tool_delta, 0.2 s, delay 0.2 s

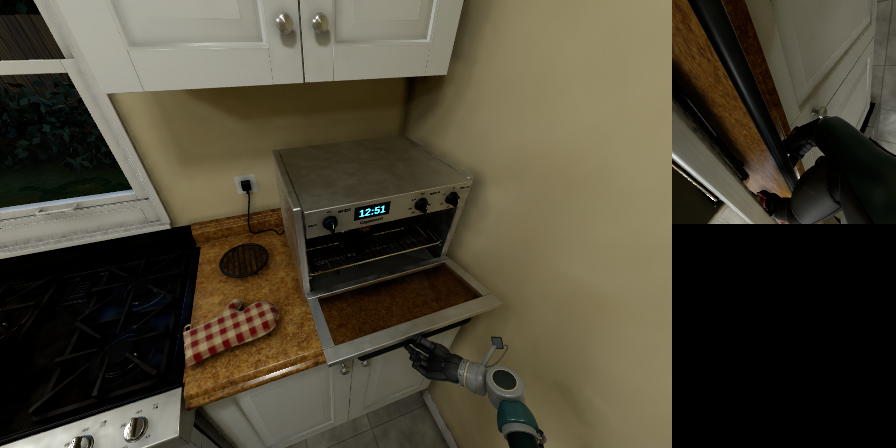R 198 660 354, -82 -25 51, -11 95 29, 35, tips 14 22 124, 24 72 126, 6 72 125, -10 40 66, -21 39 60. Base. Head -14 37. Camera 1616, 0 61 79, 100 0 0

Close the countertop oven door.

R524433530500500500502t502498500i500501500m500500500r500500500l500501501 B500500500
